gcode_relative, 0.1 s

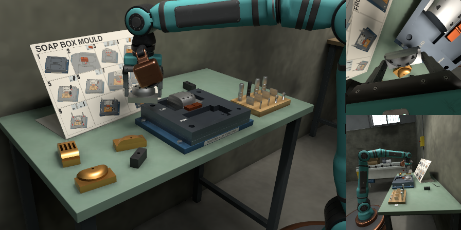R 671 274 947, 0 0 -100, -71 -70 0, 92. Camera -72 929 1332, 62 -66 -42, -72 -69 3

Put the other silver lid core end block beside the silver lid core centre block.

G91 G1 X-4.9 Y-16.9 Z7.6 A0.0 B0.0 C-8.9 S81.5
